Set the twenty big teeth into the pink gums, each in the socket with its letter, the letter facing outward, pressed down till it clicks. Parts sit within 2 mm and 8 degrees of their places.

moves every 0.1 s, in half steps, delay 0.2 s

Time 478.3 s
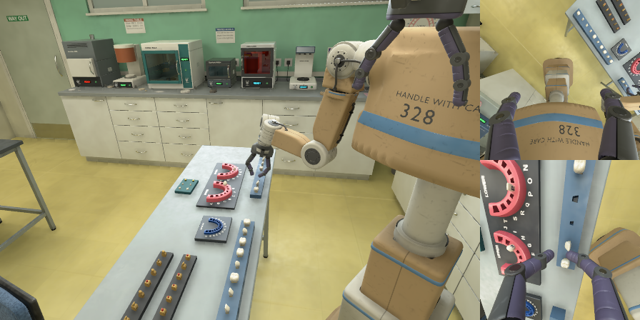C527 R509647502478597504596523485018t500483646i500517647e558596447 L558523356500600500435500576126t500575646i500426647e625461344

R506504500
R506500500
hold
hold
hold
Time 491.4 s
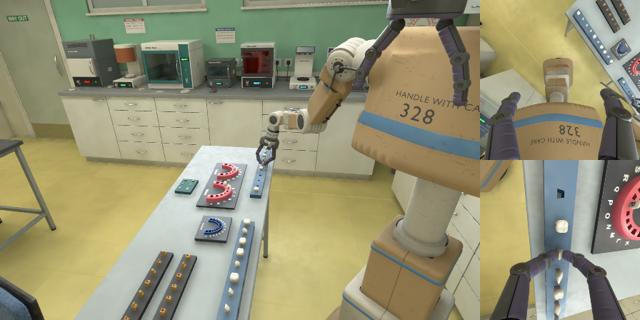C527 R518656547474597505405474518003t500489646i500509646e559582487 L559523356500600500435500576126t500575646i500426647e625461344

R499468498t500525485
R487456501500502500500
R470448506500506500500
R443444509500508500500
R418446506500512500500
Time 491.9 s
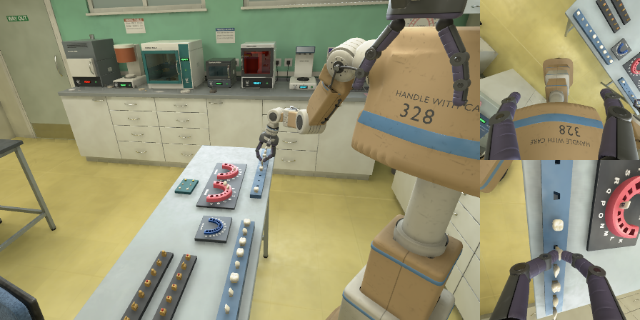C527 R516649548474597506405474519001t500491645i500508646e556582486 L559523356500600500435500576126t500575646i500426647e625461344

R399462497500516500500
R389484484500518500500
R392496465500520500500
R400496449501520502500
R410496429501520502500
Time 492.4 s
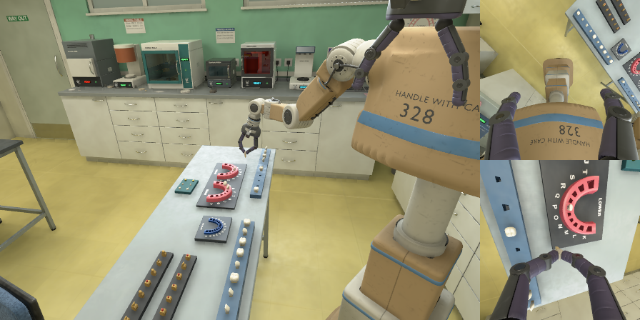C527 R491641547476597509408475531001t500491645i500508646e542576487 L558523356500600500435500576126t500575646i500426647e625461344

R424496417501520502500
R441496406499520503500
R455496393499520503500
R474496381501520502500
R491498380500518500500
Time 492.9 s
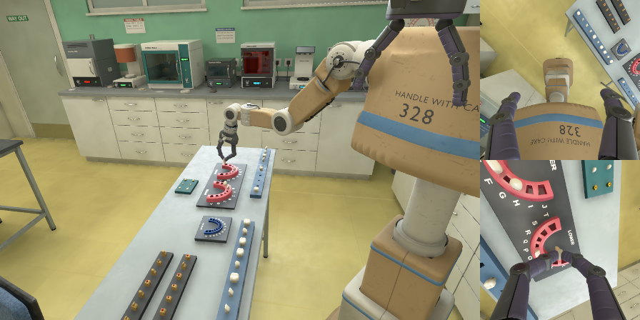C527 R470641526478597513416474549001t500491645i500508646e536582474 L558523356500600500435500576126t500575646i500426647e625460344

R509498381498518501500
R521498396498516501500
R529502414498512501500
R532506430498510501500
R528510449499508498500
